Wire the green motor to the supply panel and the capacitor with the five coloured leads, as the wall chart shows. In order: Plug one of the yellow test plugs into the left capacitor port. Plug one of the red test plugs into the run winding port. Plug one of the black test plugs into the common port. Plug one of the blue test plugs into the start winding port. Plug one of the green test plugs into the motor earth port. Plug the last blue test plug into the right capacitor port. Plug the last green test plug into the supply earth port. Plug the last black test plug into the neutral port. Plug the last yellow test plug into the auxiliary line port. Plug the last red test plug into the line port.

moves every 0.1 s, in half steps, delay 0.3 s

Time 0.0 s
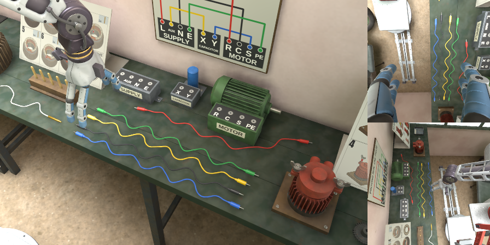C550 R441668408500600500547500589126t518426647i518574647m482574647r482426647e384541368

hold
B502500503
B507500510
B515500521
B523500533
B531499543
B538498553
B544496561
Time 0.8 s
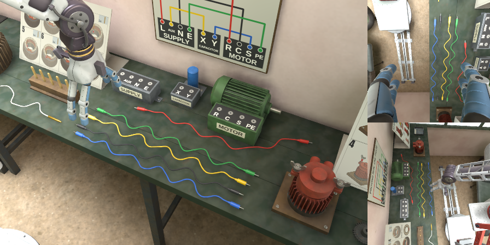C550 R442668412500600500543500590126t518426647i518574647m482574647r482426647e388541371

B550494569
B555491575
B559487580
B560483583
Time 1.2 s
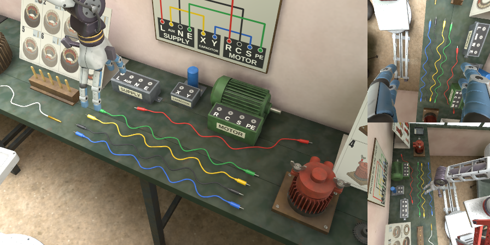C550 R446668426500600500529500596126t518426647i518574647m482574647r482426647e399541377

B561479585
B560475586
B558472585
B554470582
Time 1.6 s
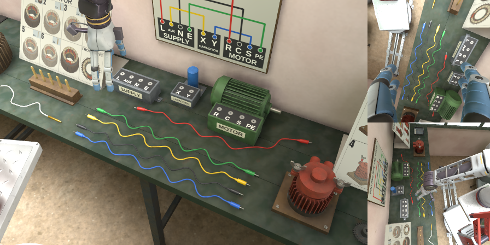C550 R447668443500600500506500600126t518426647i518574647m482574647r482426647e412541385

B548469577
B543469572
B537470566
B530472558
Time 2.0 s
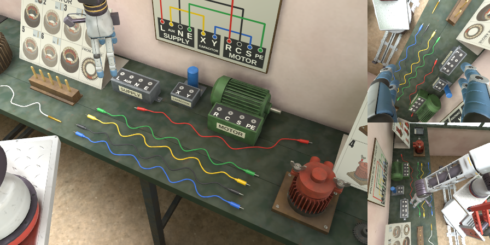C550 R442668455500600500483500598126t518426647i518574647m482574647r482426647e421541390

B524476548
B518481538
B513486528
B507491517
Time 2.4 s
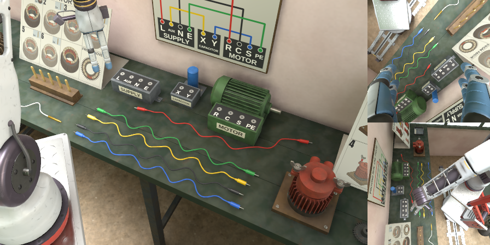C550 R433668460500600500465500594126t518426647i518574647m482574647r482426647e425541391

hold
hold
hold
hold
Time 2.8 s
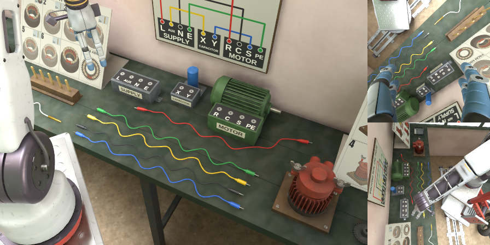C550 R429668461500600500459500591126t518426647i518574647m482574647r482426647e425541391

hold
hold
hold
hold
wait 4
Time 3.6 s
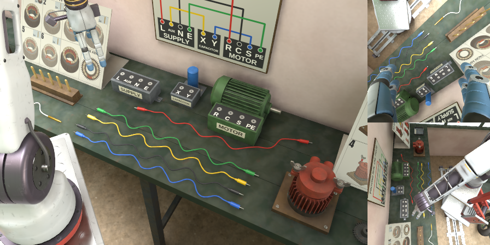C550 R429668461500600500459500591126t518426647i518574647m482574647r482426647e425541391

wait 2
R529512481500504500500t500501500
R557522462500508500500t500504500i500496500m500496500r500504500
R575528449500510500500t500507500i500493500m500493500r500507500
R571528451499510498500t500510500i500490500m500490500r500510500
R572530452499510498500t500510500i500490500m500490500r500510500
R572530452499510498500t500509500i500489500m500489500r500511500
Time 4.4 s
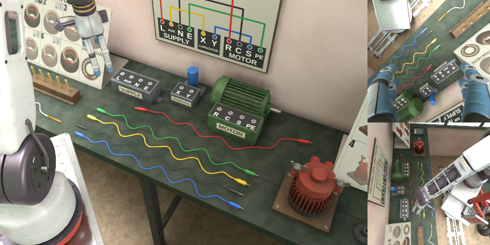C550 R438672455500600500463500593123t518430647i518570647m482570647r482430647e430541390

R574530452499510498500t500506500i500489500m500489500r500511500
R572530452497512499500t500505500i500489500m500489500r500511500
R572530452497512499500t500505500i500489500m500489500r500511500
R572530452499512498500t500506500i500489498m500489498r500511498
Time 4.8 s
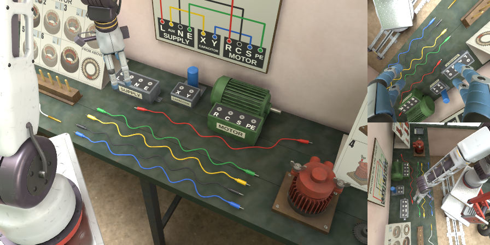C550 R453678445501600500470500595099t518442647i518557647m482557647r482443647e437541389

R572532452499512498500t500507499i500489493m500489493r500511493
R571532453499512498500t500508500i500489489m500489489r500511489
R571532453499512498500t500509497i500490486m500490486r500510486
R571532453499512498500t500509494i500490490m500490490r500510490
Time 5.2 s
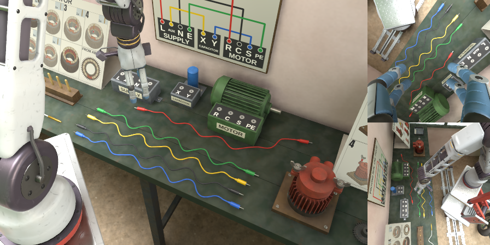C550 R468684435501600499478501597077t518449647i518543645m482543645r482457645e446542388

R573534454497512499500t500509490i500490494m500490494r500510494
R572534452497514499500t500509488i500490498m500490498r500510498
R571534453499514498500t500510490i500494499m500494499r500506499
R571534453499514498500t500509494i500495500m500495500r500505500
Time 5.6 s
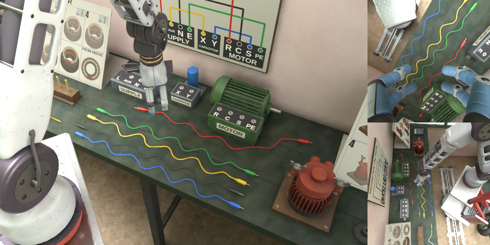C550 R482691425501600498486502599053t518461641i518530631m482530631r482470631e456546388

R571536455499514498500t500508497
R571538455497516499500t500506499
R569538454497516499500t500505500
R570538456499516498500t500504500i500498499m500498499r500502499
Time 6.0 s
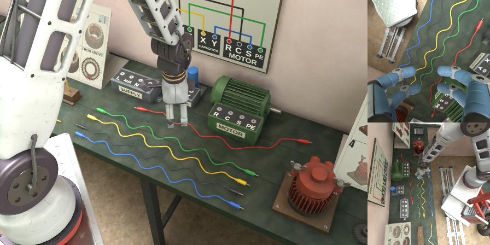C550 R497698416501600497496503600034t518472631i518522631m482522631r482478631e468550387

R570540456499518498500t500505499i500494498m500494498r500506498
R568542457497518499500t500502500i500500499m500500499r500500499
R568544457497520499500i500501501m500501501r500499501
R567546460497522499500i500503501m500503501r500497501
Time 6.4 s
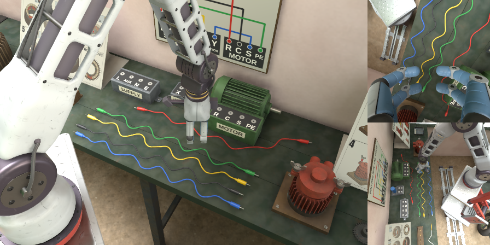C550 R511706406500600496508504600026t518478630i518520630m482520630r482480630e481557384

R567550460498524501500t500499500
R563552461498526501500
R558558464500530500500
R553562471499532498500
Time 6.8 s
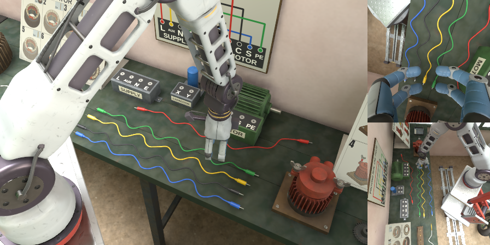C550 R524715398499600494523506597026t518479631i518521630m482521630r482479630e493566381

R541562479498530501500
R526556489498526501500
R511534495500516500500
R504512498
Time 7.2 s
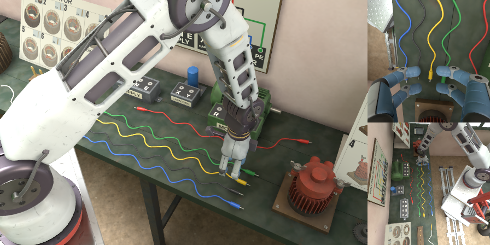C550 R535727391497600494543507590027t518478630i518521631m482521631r482479631e504578378

R500500500
hold
hold
hold
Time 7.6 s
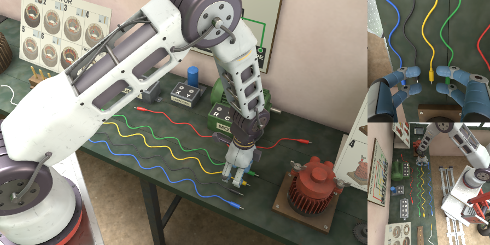C550 R536732391496600494549507587027t518478630i518521631m482521631r482479631e506582378

R497524504505498497500t500504500i500497500m500497500r500503500
R497548508512496492500t500506500i500495500m500495500r500505500
R496558506
R497546504t500503500i500495500m500495500r500505500
R500526500502500499500t500502500i500495500m500495500r500505500
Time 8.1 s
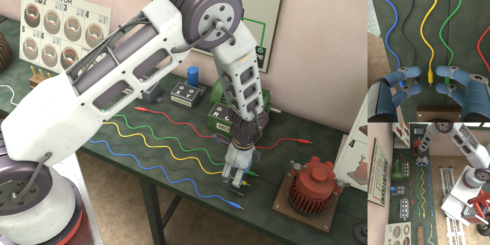C550 R536737392499600498548503588022t518481631i518519631m482519631r482481631e508585379

R500510500t500502500i500495500m500496500r500504500
Rt500503500i500495500m500496501r500504501
Rt500503500i500495500m500496500r500503501
Rt500504500i500495500m500501501r500498501
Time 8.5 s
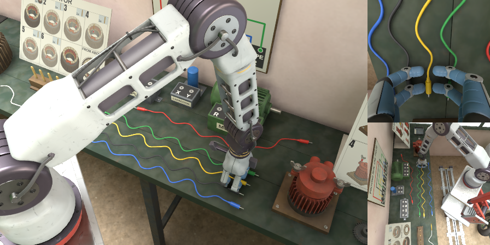C550 R536742392501600499548500588011t518485631i518513631m482512630r482488629e509589380

Rt500504500i500495500r500498501
Rt500504500i500495500
Rt500504500i500495500
Rt500504500i500495500
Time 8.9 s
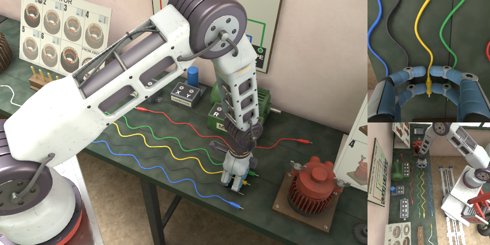C550 R536742392501600499548500588003t518489631i518508631m482511630r482488630e509589380

Rt500505500i500494500
Rt500505499i500494499
Rt500504496i500493495m500495498r500504498
Rt500512491i500482487m500485492r500514493
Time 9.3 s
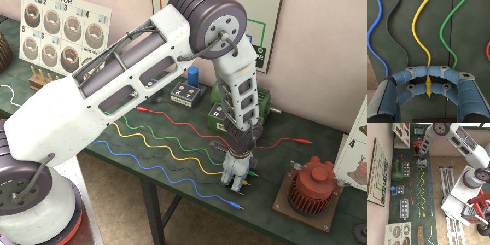C550 R536742392501600499548500588000t518492632i518506633m482511630r482488630e509589380

R497500499502500504500t500518485i500474478m500477484r500523485
R496486502504502503500t500519484i500472475m500474481r500525482
R494474505510506506500t500519484
R493464513516510510500
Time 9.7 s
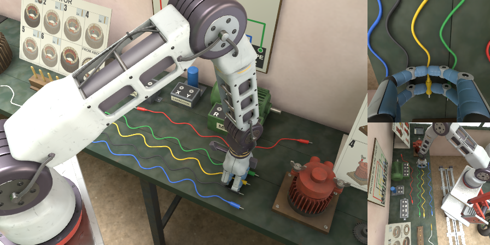C550 R536741392500600499548500588000t518492632i518505632m482511630r482488630e509589380

R490462521525514514500i500473476
R486458534530520516500
R478454545534522519500
R469454563540524522500
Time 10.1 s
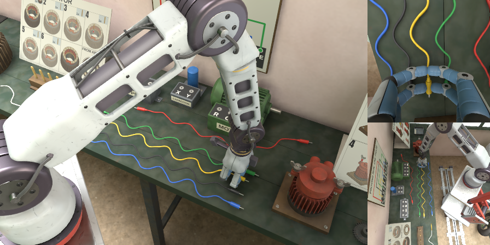C550 R534735395495599510553495584000t518493632i518505632m482511631r482488630e509584376

R459454579547528526500
R451458594549530527500
R447462603549530527500
R445470608548530525500
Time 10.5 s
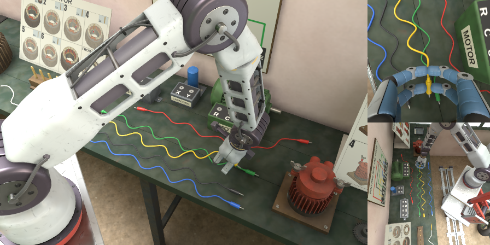C550 R528726408485592537569483571000t518493632i518505632m482511631r482488630e508580372

R441476610546528524500
R439482611546528524500
R439486611547528526500
R440490613547528526500
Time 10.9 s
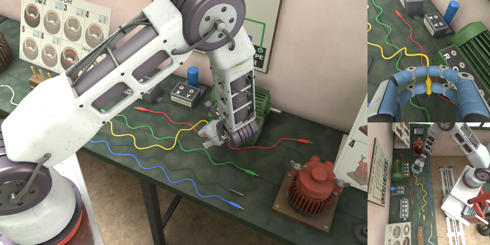C550 R517719430482572567584476548000t518493632i518505632m482511631r482488630e507583378

R441494615548528525500
R445498613548530525500
R448502607547530526500
R455504594544526525500i500472476
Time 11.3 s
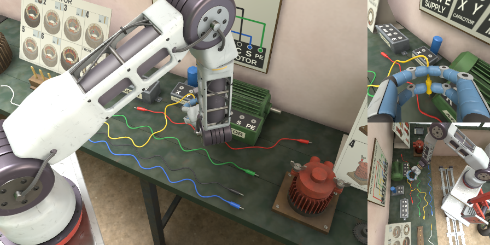C550 R506716454488544589595480523000t518493632i518505632m482511631r482489630e504594392

R463508579543524523500
R473510563537522520500
R479510551530518516500
R487508545519510511500
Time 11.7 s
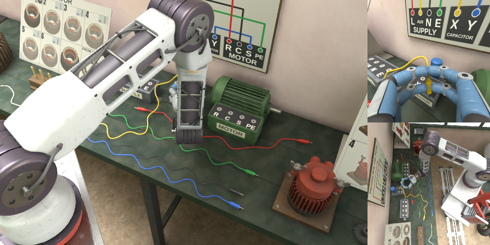C550 R499715473501515599600492500000t518493632i518505632m482511631r482489630e495612410

R490508543
R495504530503502501500
hold
hold
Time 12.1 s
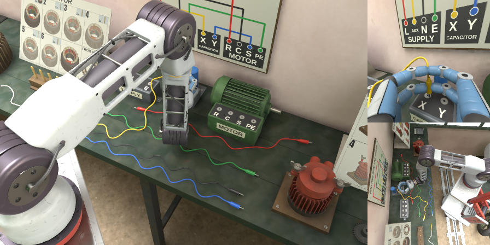C550 R496717483509501600600500491000t518493632i518505632m482511631r482489630e488622418

hold
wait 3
R500506500
R500510500
R500516500
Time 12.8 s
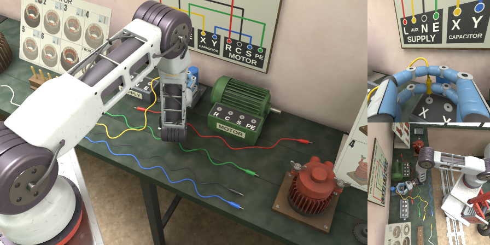C550 R496717484509501600600500491000t518493632i518505632m482511631r482489630e486622419

R500518500
R500520500
R499526498
R499532498t500519484
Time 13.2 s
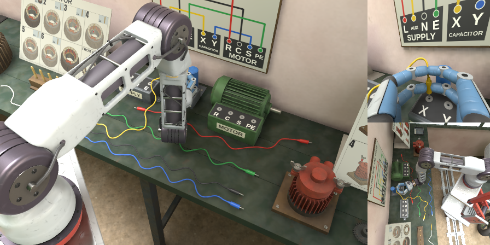C550 R496719485509500600600500491000t518493632i518505632m482511631r482488630e486625419

R499526498
Rr500526482
hold
R498518501
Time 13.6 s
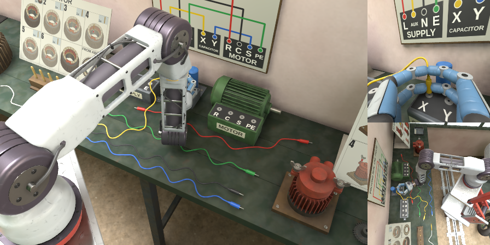C550 R496721484509500600600500491000t519493632i518504632m482511631r482488630e487628419

hold
hold
hold
hold
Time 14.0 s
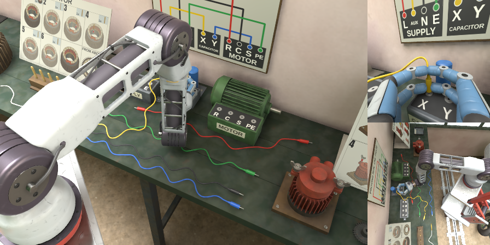C550 R496722484509500600600500491000t519493632i518504632m482511631r482488630e487628419

R499514498
hold
R499518498
R499524498
hold
Rr500526481
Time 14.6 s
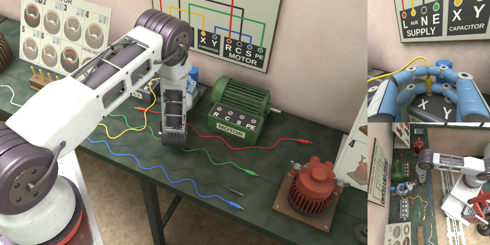C550 R496722484509500600600500491000t519493632i518505632m482511631r482488630e487628419

R498514501i500472475
hold
hold
hold
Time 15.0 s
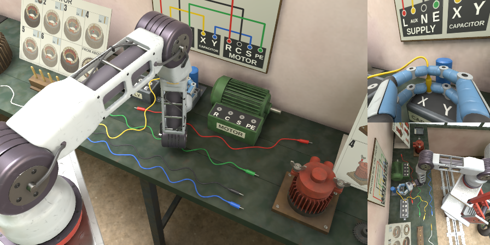C550 R496724484509500600600500491000t519493632i518504633m482511631r482488630e487629419

hold
R498506501t500517486i500476478m500476482r500523483
R498502501t500505493i500491489m500489491r500511492
R498500501t500491498i500510497m500504498r500496499
R499500498t500486500i500517499m500510500r500490501
R501498479t500485501i500519500m500511500r500488501
R501490457t500492500i500512501m500509501
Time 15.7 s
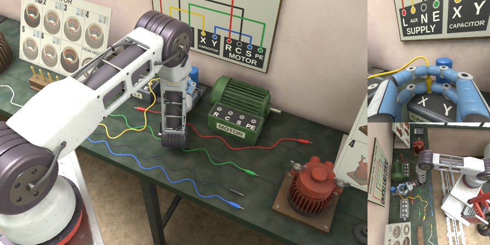C550 R496723484509501600600500491000t519492631i518505631m482512631r482489630e487628419

R505484439496496497500i500504500m500504500r500497500
R511480432493492495500m500501500
R517480431483486488500t500501500
R520480432476480483500m500499500
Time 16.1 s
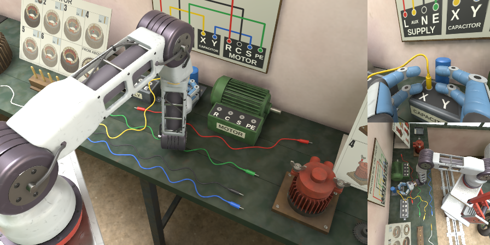C550 R495722478509501600600500491028t519477631i518522630m482522630r482478630e490626416

R530476427468474476500
R541474417462470474500
R553470410459466471500
R562472409456464471500
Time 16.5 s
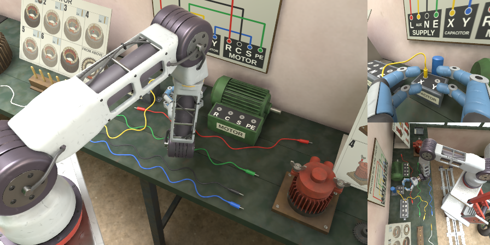C550 R498719464500514599600490502027t519478630i518522630m482522630r482479630e502613403

R571474410455462469500
R579476411454462467500
R587478416454464467500
R593480422453466468500
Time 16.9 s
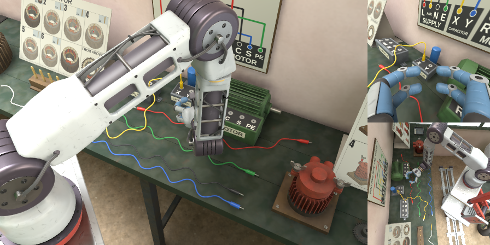C550 R508714446484542589593475529027t519478630i518522630m482521630r482479630e508591383

R599484430453466468500
R602488435454464467500
R604494443455464469500
R605498451454466467500
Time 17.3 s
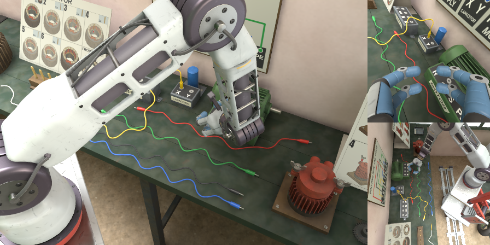C550 R525711429477571566576471558027t519478630i518522630m482521630r482479630e506577372

R605504460454466467500
R604510470455466469500
R594514482459470471500
R585516491464474473500
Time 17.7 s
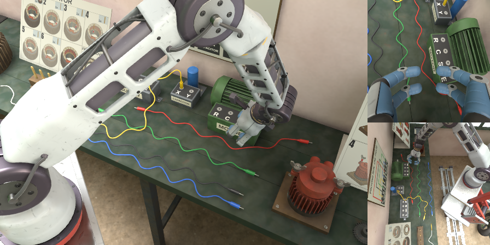C550 R545710416482592536552478582027t519478630i518522630m482521630r482479630e506577372

R578518499470478477500
R581526509478484482500
R589538525488492490500
R597550541
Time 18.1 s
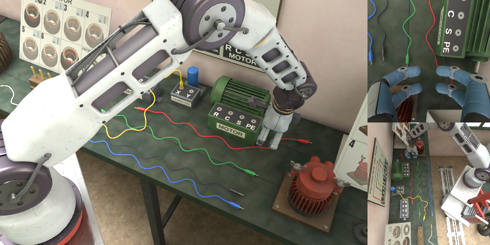C550 R564713411494600508531494595027t519478630i518522630m482521630r482479630e508585378

R586556551
R566554556499500498500
R548550556
R537544551
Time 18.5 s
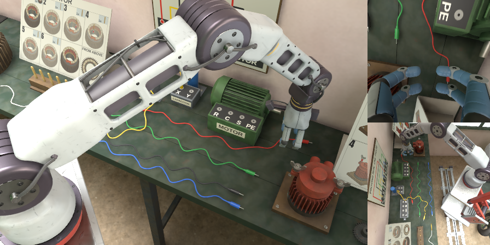C550 R582721416499600500526500597027t519478630i518522630m482521630r482479630e514607382

R520528530
R506512513
hold
hold
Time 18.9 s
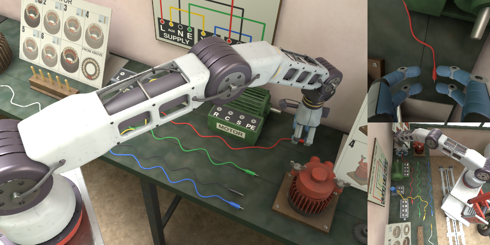C550 R591731426499600499526501597027t519478630i518522630m482521630r482479630e516630386

hold
R498526505502502499500t500501500i500498500m500499500r500501500
R496552511t500505500i500495500m500496500r500504500
R496562509500502500500
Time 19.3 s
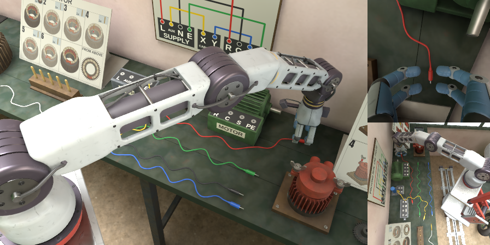C550 R592731427500600500526500597027t519478630i518522630m482521630r482479630e515630386

R497548504i500495500m500496500r500504500
R500528500t500503500i500495500m500496500r500504500
Ri500495500m500496500r500504500
Rt500503500i500495500m500496500r500504500
